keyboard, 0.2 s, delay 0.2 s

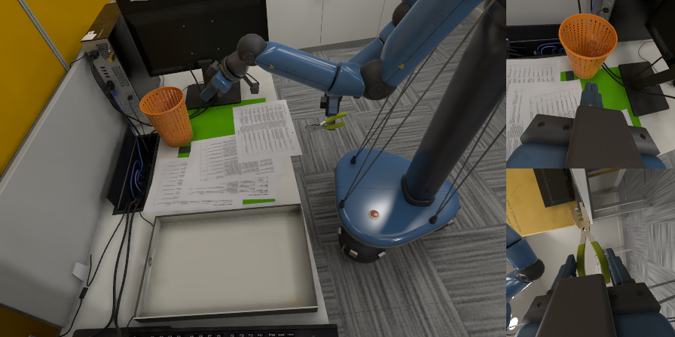R 202 692 776, -21 1 -98, 1 100 0, 58. L -204 503 726, -72 67 20, 26 0 96, 0. Base. Camera 1436, -9 76 64, 99 11 0

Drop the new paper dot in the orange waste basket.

R> x1 L> a36 r4 w4
